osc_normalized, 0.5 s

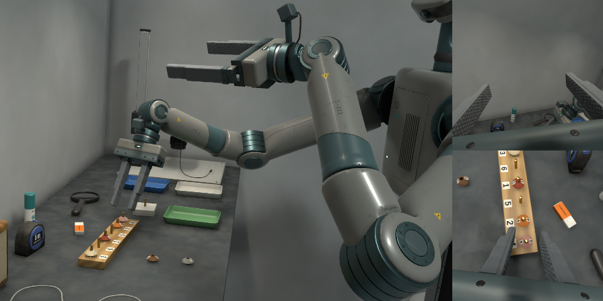R 778 -131 69, 22 46 -86, 90 -43 0, 42. L 626 149 469, 82 -56 -7, -52 -79 32, 128. Camera 633 1134 523, -8 -97 -22, -99 6 9

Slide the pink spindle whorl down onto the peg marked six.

[0.000, 0.001, -0.161, 0.000, 0.000, 0.000, 0.49, 0.000, 0.001, 0.000, 0.000, 0.000, 0.000, -1.00]
